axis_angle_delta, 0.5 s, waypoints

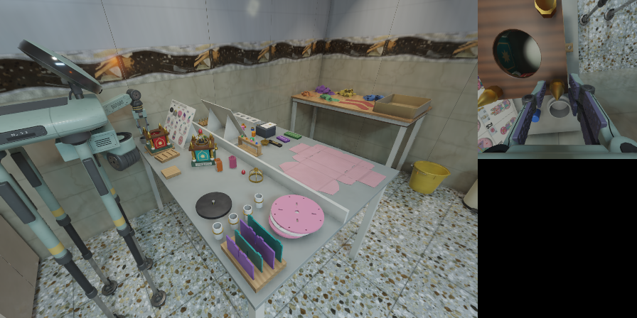R 427 435 147, 0 0 -100, -99 12 0, 39. Base. Camera 179 -1041 663, 50 70 -51, 80 -60 -4

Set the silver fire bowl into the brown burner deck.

position: 0.2 4.8 1.9; rotation: -0.01 -0.01 -1.00 3.0; gripper: 7.9
